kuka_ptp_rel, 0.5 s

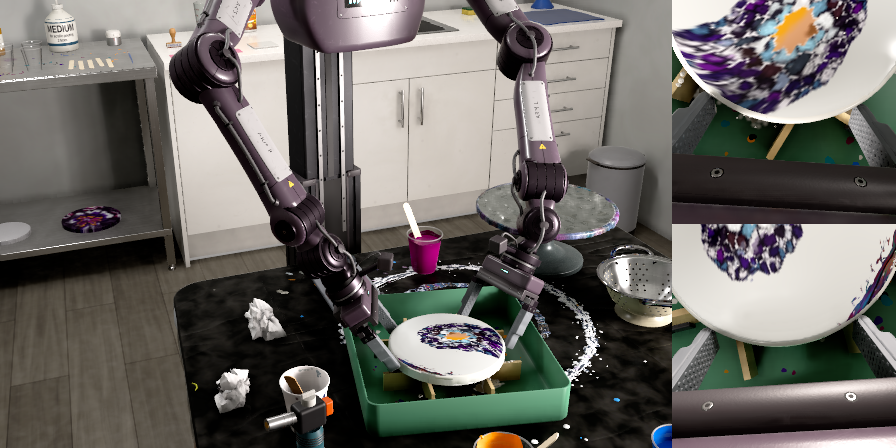R joints 58 39 -122 69 -2 7 65, 491 -184 55, 30 47 -83, 85 -53 1, 110. L joints 54 5 -107 32 -28 22 40, 534 -7 56, 6 -55 -83, -100 -9 -1, 110. Torso joints 930. Base. Camera 1480 -822 819, -80 43 -41, 48 87 -2

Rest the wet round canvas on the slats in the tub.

R: PTP_REL {A1 -0.08, A2 0.58, A3 -0.05, A4 0.07, A5 0.18, A6 0.38, A7 -0.31}
L: PTP_REL {A1 0.11, A2 0.48, A3 0.07, A4 0.23, A5 -0.14, A6 0.11, A7 -0.14}
L: GRIP(109.9)
